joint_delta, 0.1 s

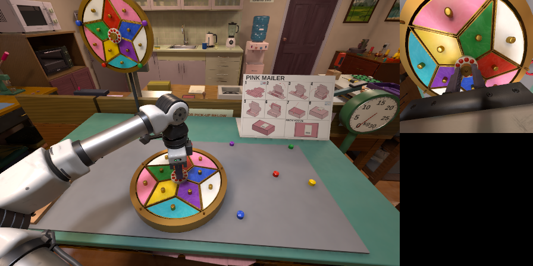R joints -78 101 73 121 71 98 28, 615 99 935, 0 0 -100, 97 26 0, 24. Torso joints 533. Base. Head 4 35. Camera 258 6 1342, 82 6 -57, 7 -100 0

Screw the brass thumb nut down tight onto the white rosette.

R501501500501501500785495
